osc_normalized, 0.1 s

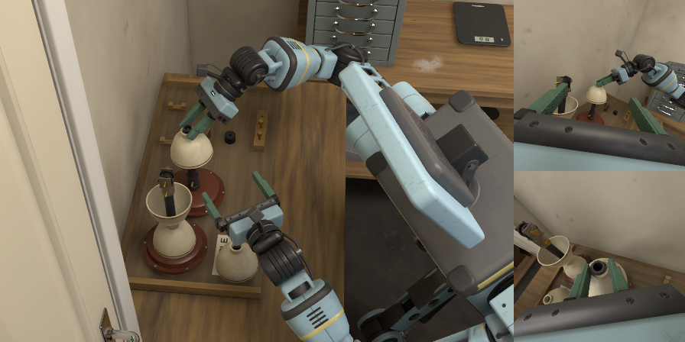R 476 -526 263, 78 8 -62, 7 -100 -4, 32. L 468 -272 323, 9 -100 3, -100 -9 -1, 110. Base. Camera 822 651 1523, -27 -60 -76, -92 40 1

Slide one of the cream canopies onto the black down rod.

[0.000, 0.000, -0.016, -0.006, -0.008, 0.000, 0.48, 0.000, 0.000, 0.000, 0.000, 0.000, 0.000, -1.00, 0.000, 0.000, 0.000]
